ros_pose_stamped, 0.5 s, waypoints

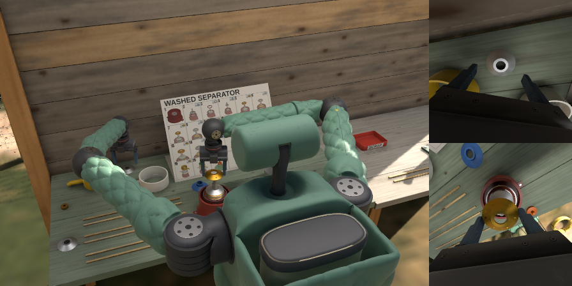R 609 3 203, 0 0 -100, -30 -95 0, 75. L 1036 326 58, 0 0 -100, -39 -92 0, 97. Base. Camera -657 407 1199, 80 -26 -54, -32 -95 -2
right_pose: {position: {x: 0.6090, y: 0.0026, z: 0.2032}, orientation: {x: -0.988, y: 0.151, z: -0.002, w: 0.002}}
right_gripper: {position: 0.0748}
left_pose: {position: {x: 1.0365, y: 0.3259, z: 0.0577}, orientation: {x: 0.980, y: -0.197, z: 0.001, w: 0.000}}
left_gripper: {position: 0.0969}
base: {forward: 0.0000, left: 0.0000, turn_left: 0.000}

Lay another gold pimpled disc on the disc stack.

right_pose: {position: {x: 0.6077, y: 0.0024, z: 0.1915}, orientation: {x: -0.988, y: 0.151, z: -0.002, w: 0.002}}
right_gripper: {position: 0.0664}
left_pose: {position: {x: 1.0366, y: 0.3260, z: 0.0578}, orientation: {x: 0.980, y: -0.197, z: 0.001, w: -0.001}}
base: {forward: -0.0001, left: 0.0000, turn_left: 0.000}
